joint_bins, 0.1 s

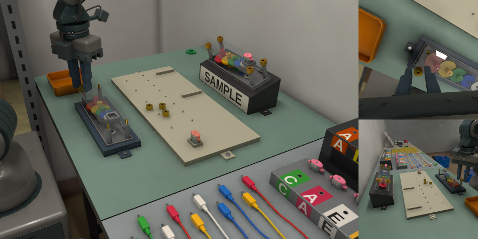R joints 17 -22 29 138 12 62 153, 284 88 893, 0 0 -100, 53 -85 0, 23. Torso joints 333. Camera 112 -695 1275, 41 74 -53, 88 -48 1

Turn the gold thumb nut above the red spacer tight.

125 129 126 128 127 128 118 71 128
